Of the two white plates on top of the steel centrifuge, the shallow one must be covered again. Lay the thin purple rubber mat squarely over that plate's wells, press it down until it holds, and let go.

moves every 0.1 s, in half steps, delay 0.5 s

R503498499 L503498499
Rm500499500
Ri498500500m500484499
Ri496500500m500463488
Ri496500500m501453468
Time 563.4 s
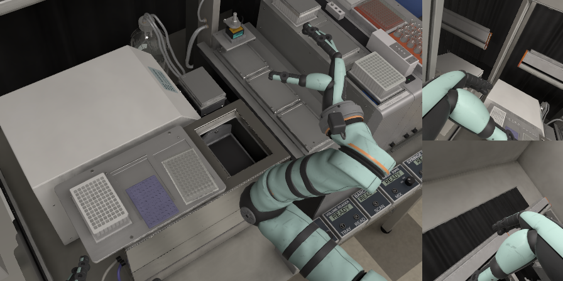C556 R537629381419500558556473578080t513490603i518589604m503590605e534704352 L477646297529542586596490472080t513510603i518411604m503411605e427658226

Ri497500500m502464463
Rm501484473
Rm501496488
Rm500498494
Rm500500496
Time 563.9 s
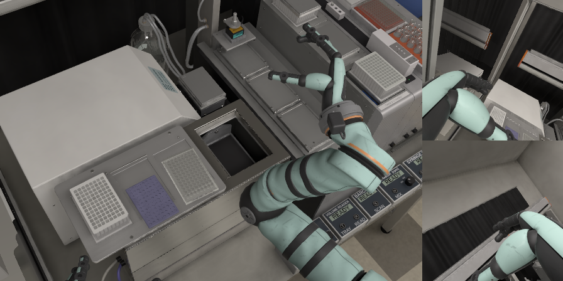C556 R537629381419500558556473578073t513490603i515589604m503562599e535704352 L477646297529542586596490472080t513510603i518411604m503411605e427658227

R499504497504498495500t500506501i500495501m500500497e511514509
R493516497511492485500t500509500i499490498e525530522
R482530497519486476500t500509498i500492499e538550527
R473544497525482467500t500506496i500493494e543568527 L504496500
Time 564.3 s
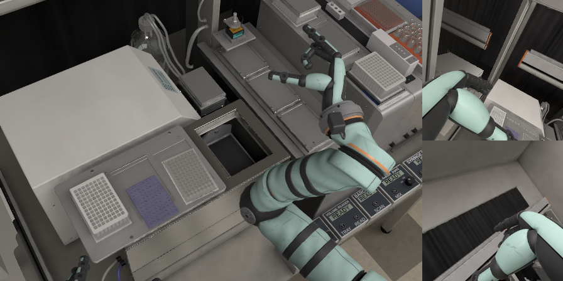C556 R537629381419500558556473578061t513490603i513589604m505537566e535704352 L477646297529542586596490472080t513510603i518411604m503411605e427658227

R468556497531476459500t500505494i500496494
R464562493533474453500t500504498i500499500
R463564491535472454500t500503499i500498500m500500498
R462566488535470454500t500501499i500499499m500500499
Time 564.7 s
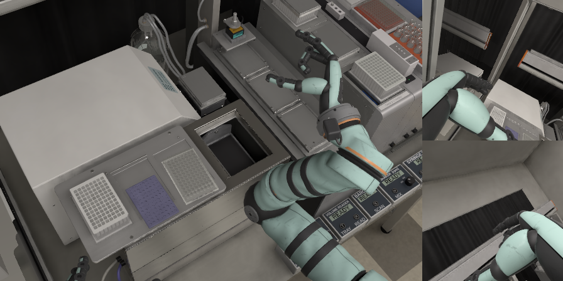C556 R535632380417503555551464578049t513496604i513580604m505537563e537707354 L476646297529542586596490472080t513510603i518411604m503411605e427658226

R461568485534470451500t500502499i500497498m500500499
R461570483534470451500m500500499
R460572481535470454500m500500498
R460572481535470454500t500498499i500502499m500500501
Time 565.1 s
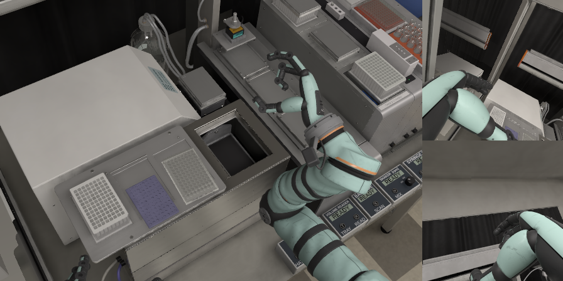C556 R526646379412519543522435572041t513503599i513577601m505537563e547722359 L477646297529542586596490472080t513510603i518411604m503411605e427658227

R459574478535468454500i500502499e531532494
R460576476535468454500e521526492
R458578476535470454500e519520495
R459578474534470456500e517516496
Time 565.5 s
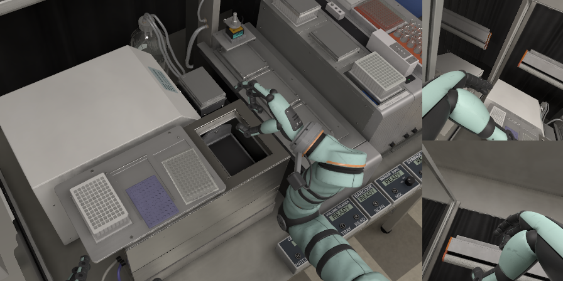C556 R517662376415541533481417553037t513505599i513574599m505537561e559735360 L477646297529542586596490472080t513510603i518411604m503411605e427658227

R457580473537468455500e511512496
R457582473537468455500e506508496
R458584471536468457500e502508496
R458584471538470457500e495506496
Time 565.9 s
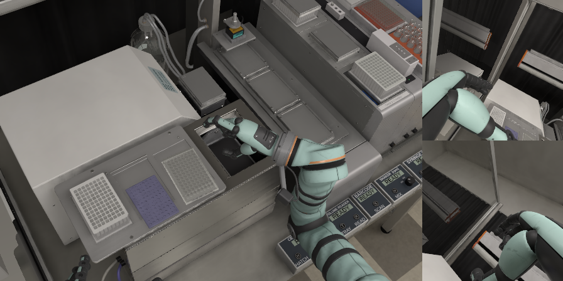C556 R508680372426561528443421522040t513503598i513575598m505537562e566743359 L477646297529542586596490472080t513510603i518411604m503411605e427658226

R458582471537470459500e490504493
R460580472534472460500e486502492
R465572474532476466500e483502493
R472560479528480471500e483502493
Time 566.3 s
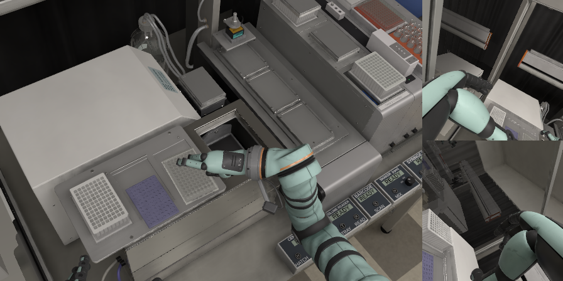C556 R499699366443575532418444487040t513503598i513575598m505537562e569746358 L477646297529542586596490472080t513510603i518411604m503411605e427658227

R478546484520484478500e485502494
R486532487515488485500e490502493
R492518492508494491500
R499504497
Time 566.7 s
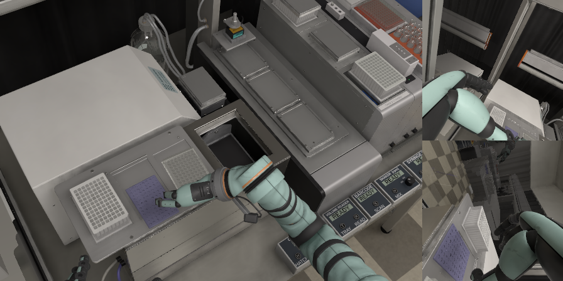C556 R490719361459580543412478457040t513503598i513575598m505537562e567747356 L477646297529542586596490472080t513510603i518411604m503411605e427658227

hold
R503498499500500500500
Ri500501501
R494504508500498500500t500498503i500503504
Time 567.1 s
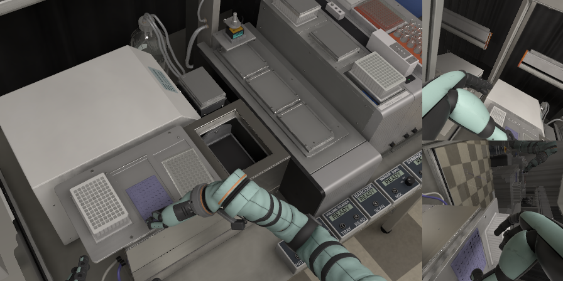C556 R485728358466579551416499446040t513503598i513575598m505537562e564748355 L477646297529542586596490472080t513510603i518411604m503411605e427658227

R483514523502496501500
R482516527
R484514522t500499501
R492512514
R498510506
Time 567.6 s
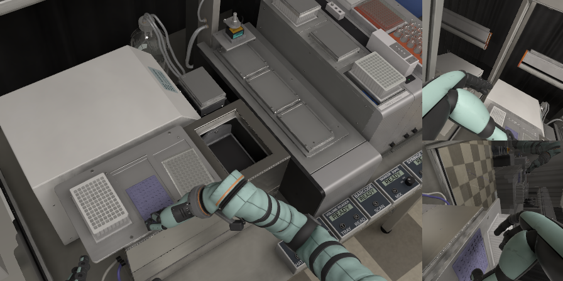C556 R484729358467579551416500446041t513503598i513576599m505537562e564748355 L477646297529542586596490472080t513510603i518411604m503411605e427658227

R502508501e498512490
R503506497
R503504497
R503502499
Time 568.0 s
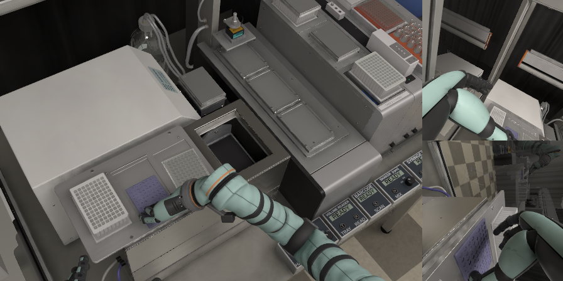C556 R480733364466579551417500444044t513501601i513579602m505537562e563749353 L477646297529542586596490472080t513510603i518411604m503411605e427658227

hold
Rt499500500
hold
hold
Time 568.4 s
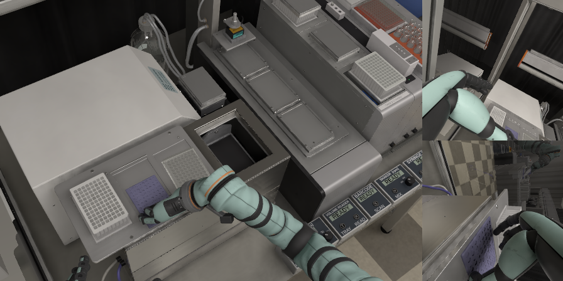C556 R480736364466579551417500444044t513500601i513579602m505537562e562752351 L477646297529542586596490472080t513510603i518411604m503411605e427658227

Rt500499500
hold
hold
R503496499
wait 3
R503498499
R503500499
hold
R503500499
hold
R503498499t500501500i501500500
Rt501502498i501497497
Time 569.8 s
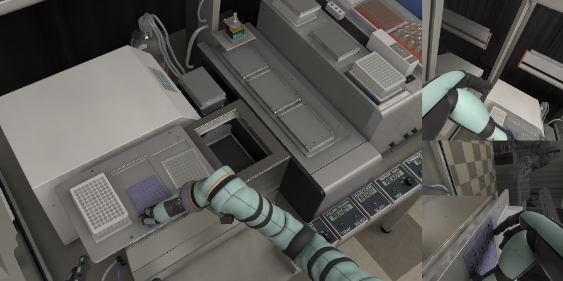C556 R480736364466579551417500444045t512500601i513579602m505537562e563752351 L477646297529542586596490472080t513510603i518411604m503411605e427658227

Rt501506494i501495494
R503500499
R503500499t500505496i500499500
Rt500503502i500493502
R503500499t500505503i501488502m500500497
Rt500505503i501487501
Rt501508500i501488499
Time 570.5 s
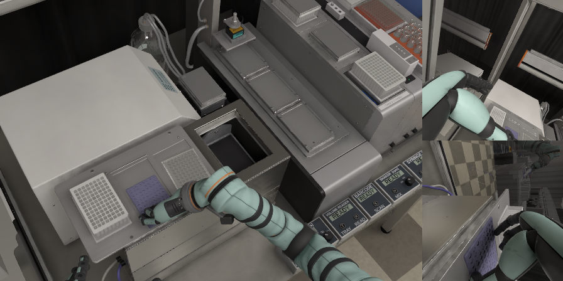C556 R480736364466579551417500444042t512502599i513577599m505537562e563752351 L477646297529542586596490472080t513510603i518411604m503411605e427658227

Ri501490499m500500497
hold
Rm500500497
R502502501
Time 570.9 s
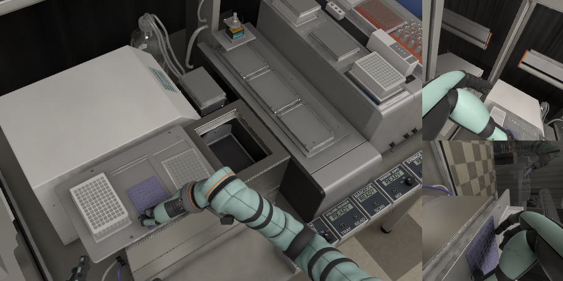C556 R480737364466579551417500444042t512503598i512578598m505537562e563752351 L477646297529542586596490472080t513510603i518411604m503411605e427658227

Rt501506499m500500498
hold
Rm500500498
hold
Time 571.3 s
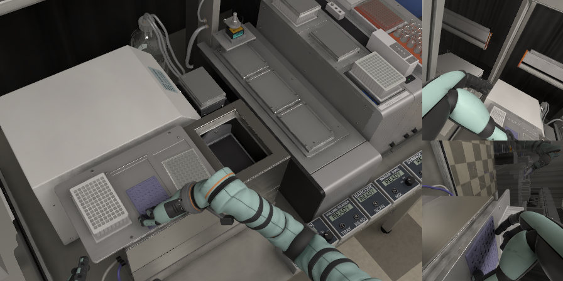C556 R481737364466579552417500445042t512503598i512579598m505537558e563752351 L477646297529542586596490472080t513510603i518411604m503411605e427658227

hold
R502494501m500501498
R502488501
R500480500
R503474499
R510470502
R518466510
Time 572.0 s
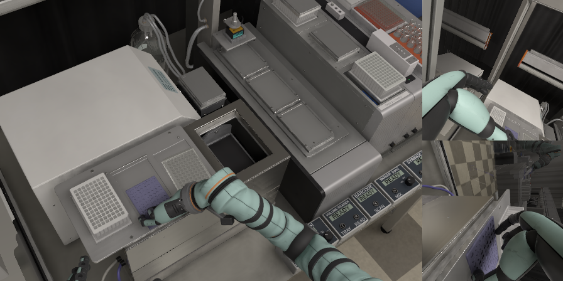C556 R481737364466579552417501445041t511504598i512579598m505537554e563752351 L477646297529542586596490472080t513510603i518411604m503411605e427658227

R533468525500502500500
R547474538500504500500e529488519
R557484544500506500500e538496514
R561492546500508500500e543502512
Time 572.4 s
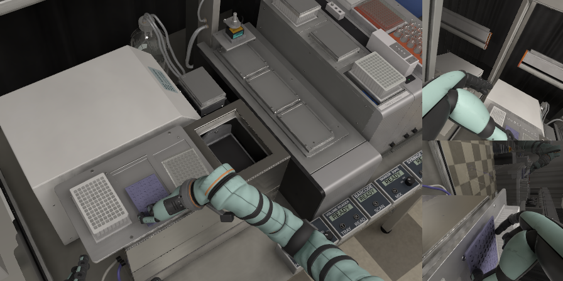C556 R480733364466579551417500444042t513504598i512579598m505538552e562750353 L477646297529542586596490472080t513510603i518411604m503411605e427658227

R554498543500508500500
R542502533500506500500
R530508522t498506499
R520510513500502500500
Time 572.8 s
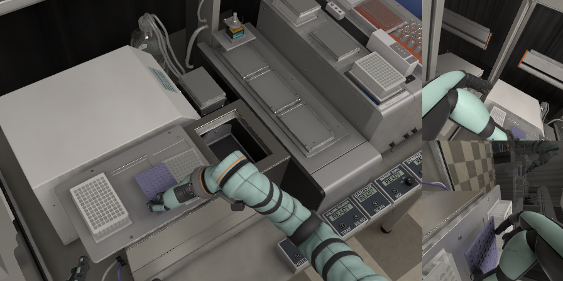C556 R487727369467579552416500446042t513504598i512579598m505538552e566746357 L477646297529542586596490472080t513510603i518411604m503411605e427658227

R510506507
R504498502501502498500
hold
hold
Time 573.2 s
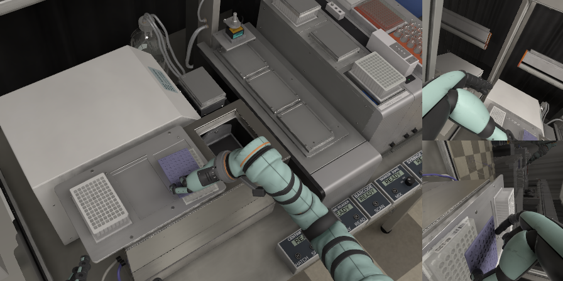C556 R498727379469579553413500450042t513504598i512579598m505538552e576747359 L477646297529542586596490472080t513510603i518411604m503411605e427658227

hold
hold
R502504496502500501500
R502508496503500503500
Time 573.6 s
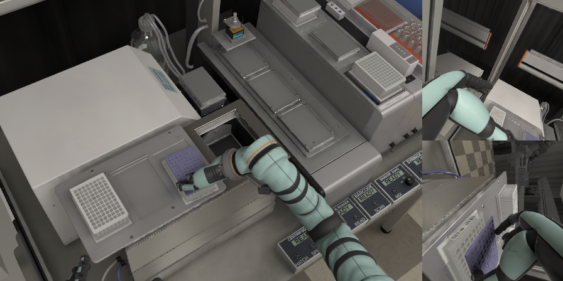C556 R501729381470579554413500451042t512504598i512579598m505538552e578748359 L477646297529542586596490472080t513510603i518411604m503411605e427658227

R503508499
R503508499502500501500
R501506498
R501504498e493510491
hold
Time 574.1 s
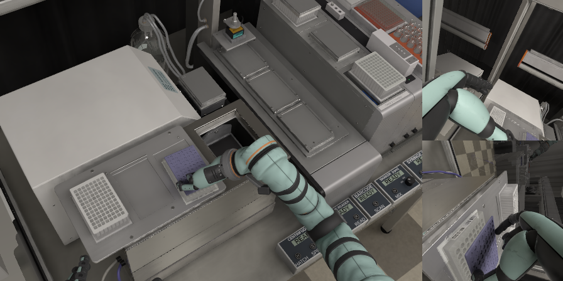C556 R501729381470579554413501451042t512504598i512579598m505538552e578748358 L477646297529542586596490472080t513510603i518411604m503411605e427658227

R503500499
hold
hold
hold
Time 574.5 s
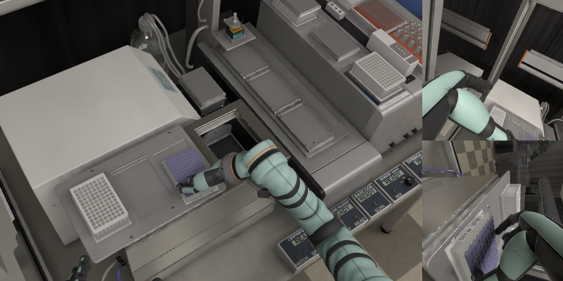C556 R501732381469578555413500451042t512504598i512579598m505538552e579750357 L477646297529542586596490472080t513510603i518411604m503411605e427658227

R501496498t500503500i501494500
R501494498t499500500i500500499
Rt500499501i500501501
R503494497t500498503i500502503
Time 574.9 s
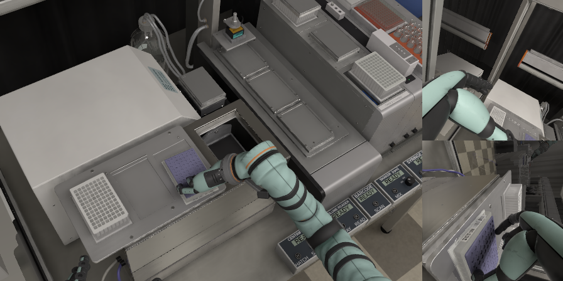C556 R501732381469578555413500451042t512504598i512579598m505538552e578752356 L477646297529542586596490472080t513510603i518411604m503411605e427658226

R503490499t501497504i500504505m500500502
R501488498t501497503i500501504m500499505
R501488498t501498502
R503488499t500498501i500498501m500500505
R503490499t500499500m500500505
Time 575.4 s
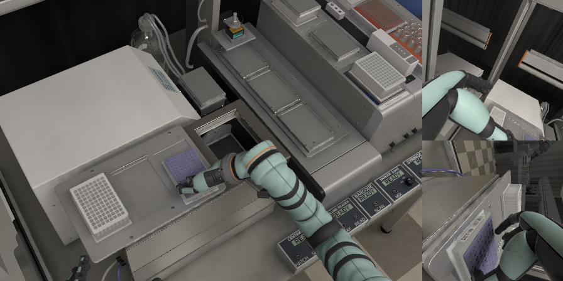C556 R501732381469578555413500451043t511503599i512580598m505538552e578751356 L477646297529542586596490472080t513510603i518411604m503411605e427658226

Rm500500505
hold
Ri500499500
R500498500t500501498i500496497
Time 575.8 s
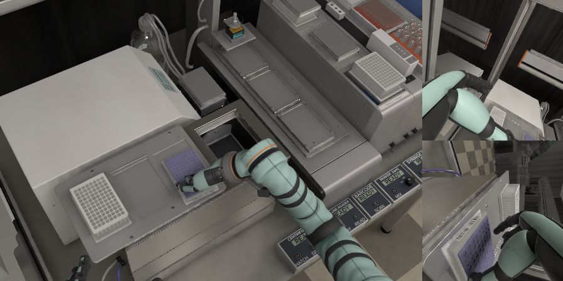C556 R501730381470578555413500451047t513500603i512582603m505537557e578750357 L477646297529542586596490472080t513510603i518411604m503411605e427658226

R494496508496500498500t500504494i500494494
R488494517491498496500t500504494
R486496522489498495500t500505494i500496494
R486500522492498494500t500503500i500498500
R489502515t500503500i500498500m500500498
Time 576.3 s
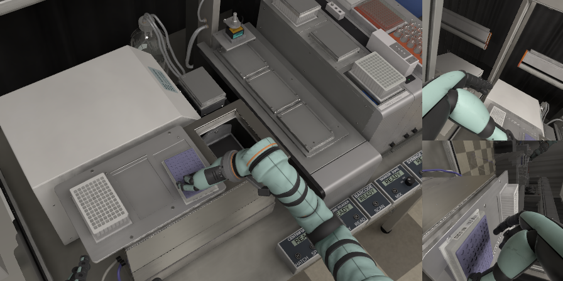C556 R501730381469578555413500451047t512499603i512581603m505537562e578749357 L477646297529542586596490472080t513510603i518411604m503411605e427658226

R495504507t500501500i500499500m500499500
R500504500499500502500t500502499m500500499
R503504499t500501499m500500499
R503506499m500500498
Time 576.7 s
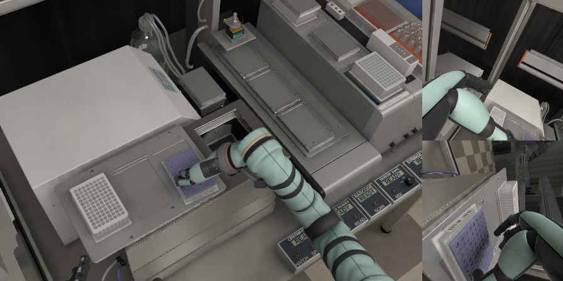C556 R499730384471581550413500450039t513504597i512574597m505537562e576746359 L477646297529542586596490472080t513510603i518411604m503411605e427658227

R503506499
R501502498500502500500m500500499e493508495
R501500498500504500500m500500499
R501502498
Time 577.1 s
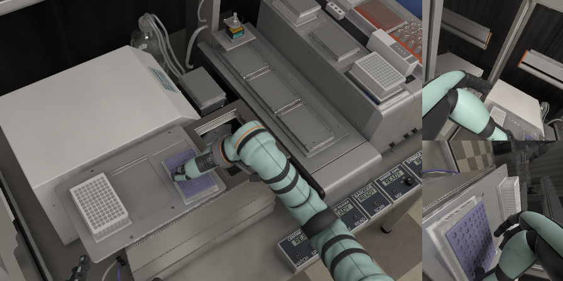C556 R497731387472583548413500450035t513506596i513572597m505536562e574745360 L477646297529542586596490472080t513510603i518411604m503411605e427658226

R503504499
R503506499
R500510500
R500512500i501499500
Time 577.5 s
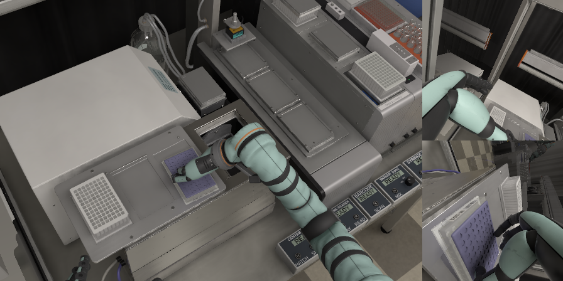C556 R497733387472583548413500450035t512507596i513572596m505537560e574746359 L477646297529542586596490472080t513510603i518411604m503411605e427658227

R502512501
R502514501
hold
R499512502
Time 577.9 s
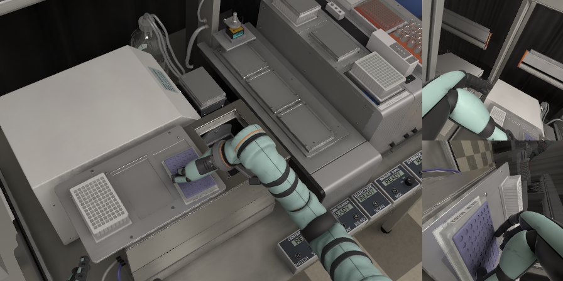C556 R497733386472583549413500451035t510507595i512572596m505537559e574747358 L477646297529542586596490472080t513510603i518411604m503411605e427658227

hold
hold
R500498500t504501500i501499500
R503482499500500500500t504499505i500502505m500500501
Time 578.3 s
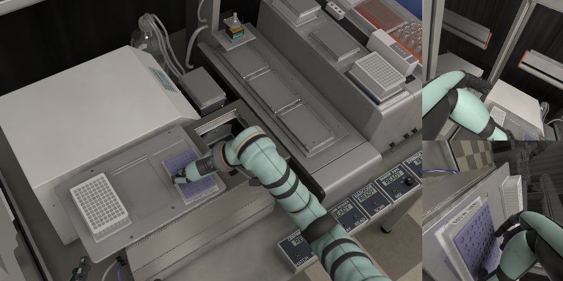C556 R497733386472582549412499452035t509507595i512572595m505537559e574748358 L477646297529542586596490472080t513510603i518411604m503411605e427658227

R510462498t504493509i500509510m500500502
R523444497t501487509i500513509m500500503e507468518
R549438497t501489505i501508505e527464523
R574438499t500494501i501504501e552462527
R588448503e567468522
R593460505e574474515
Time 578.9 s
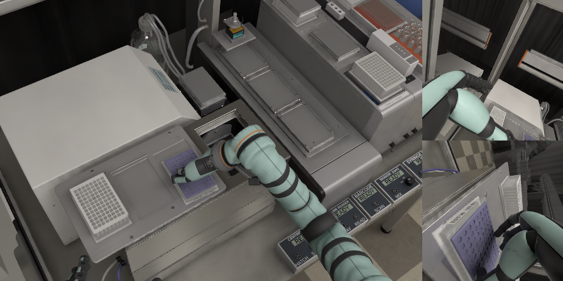C556 R497732387472583549412499452035t512506596i512572597m505537559e574747359 L477646297529542586596490472080t513510603i518411604m503411605e427658227

R585472504e571482507
R573478503e560486502
R558484501
R544488499
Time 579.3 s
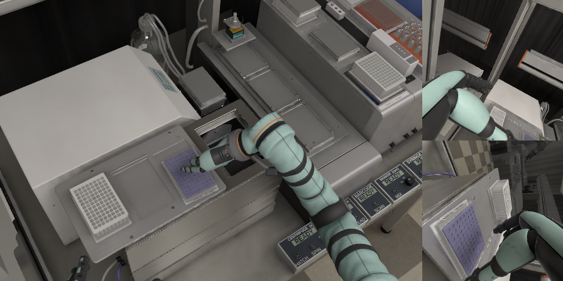C556 R507720386472582549412499452054t513494605i513585605m505536562e581739364 L477646297529542586596490472080t513510603i518411604m503411605e427658226

R522494499
R507498499
hold
hold
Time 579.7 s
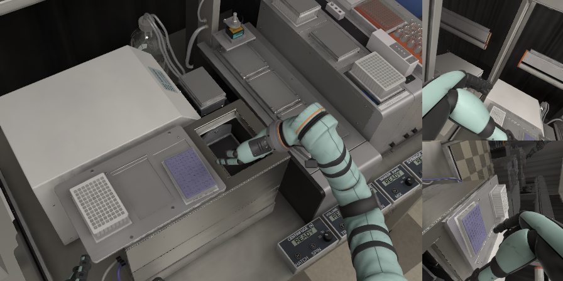C556 R525713387472582549412499452055t513493604i513585605m505537562e596734366 L477646297529542586596490472080t513510603i518411604m503411605e427658227

hold
hold
hold
R500496496
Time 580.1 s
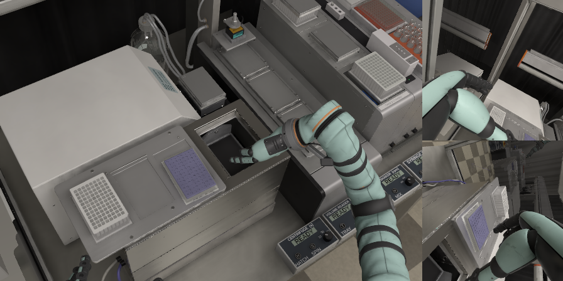C556 R531712387472582549412499452055t513493604i513585605m505537562e602733365 L477646297529542586596490472080t513510603i518411604m503411605e427658227

hold
hold
hold
hold
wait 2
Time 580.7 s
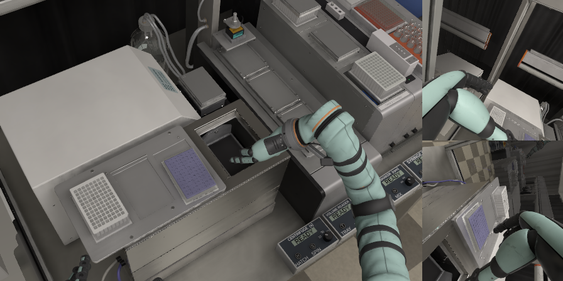C556 R531712387472583549412499452055t513493604i513585605m505537562e602733365 L477646297529542586596490472080t513510603i518411604m503411605e427658227

hold
hold
hold
hold
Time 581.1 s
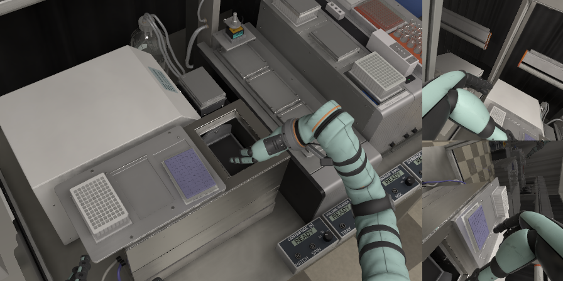C556 R531712387472583549412499452055t513493604i513585605m505537562e602733365 L477646297529542586596490472080t513510603i518411604m503411605e427658227

hold
hold
hold
hold
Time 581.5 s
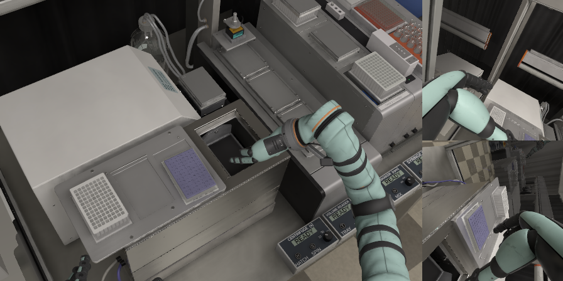C556 R531712387472583549412499452055t513493604i513585605m505537562e602733365 L477646297529542586596490472080t513510603i518411604m503411605e427658227

done
